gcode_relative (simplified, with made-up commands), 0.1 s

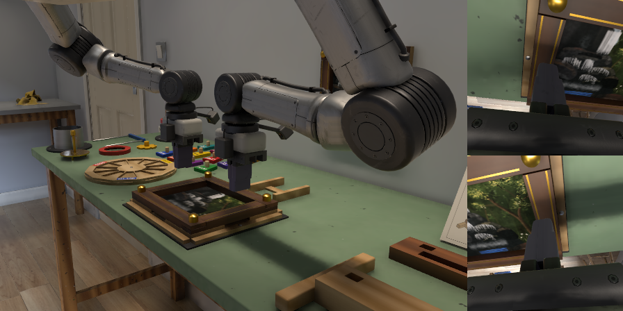R 220 -141 86, -1 0 -100, -41 -91 0, 0. L 308 53 85, 0 0 -100, -41 -91 0, 0. Base. Camera -458 -497 325, 85 47 -23, 48 -88 0

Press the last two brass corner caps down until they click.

T1 G91 G1 X17.9 Y-7.9 Z-1.5
T2 G91 G1 X17.5 Y-8.1 Z-1.1
